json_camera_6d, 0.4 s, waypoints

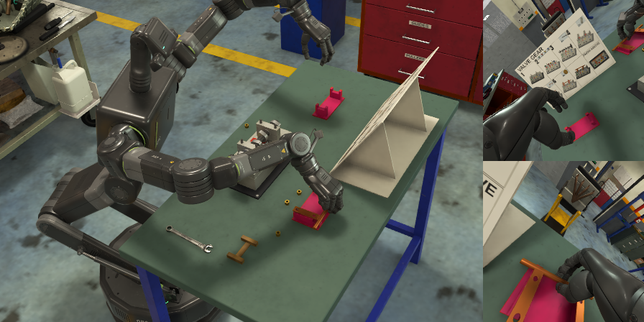R 250 129 1698, 7 75 66, 81 34 -47, 5, tips 14 35 124, 24 54 125, 6 56 125, -10 40 62, -21 39 56. L 241 -334 1935, 7 74 67, -81 -34 47, 46, tips 14 -16 125, 24 -76 125, 6 -77 125, -10 -40 66, -21 -39 59. Camera 2119, -7 -74 -67
{"right": {"position": [0.250, 0.129, 1.698], "rotation": [0.578, -0.571, 0.583, 0.813, 0.343, -0.471], "gripper": 0.005, "thumb": [0.014, 0.035, 0.124], "index": [0.024, 0.054, 0.125], "middle": [0.006, 0.056, 0.125], "ring": [-0.010, 0.040, 0.062], "little": [-0.021, 0.039, 0.056]}, "left": {"position": [0.241, -0.334, 1.935], "rotation": [-0.577, 0.575, -0.579, -0.813, -0.343, 0.470], "gripper": 0.046, "thumb": [0.014, -0.016, 0.125], "index": [0.024, -0.076, 0.125], "middle": [0.006, -0.077, 0.125], "ring": [-0.010, -0.040, 0.066], "little": [-0.021, -0.039, 0.059]}}

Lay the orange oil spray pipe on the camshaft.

{"right": {"position": [0.249, 0.125, 1.695], "rotation": [0.576, -0.572, 0.584, 0.815, 0.341, -0.469], "gripper": 0.000, "thumb": [0.018, 0.058, 0.115], "index": [0.021, 0.043, 0.121], "middle": [0.005, 0.046, 0.120], "ring": [-0.010, 0.041, 0.057], "little": [-0.021, 0.040, 0.053]}, "left": {"position": [0.240, -0.334, 1.935], "rotation": [-0.576, 0.578, -0.578, -0.814, -0.340, 0.471], "gripper": 0.046, "thumb": [0.015, -0.016, 0.124], "index": [0.024, -0.076, 0.125], "middle": [0.006, -0.077, 0.125], "ring": [-0.010, -0.040, 0.066], "little": [-0.021, -0.039, 0.059]}}
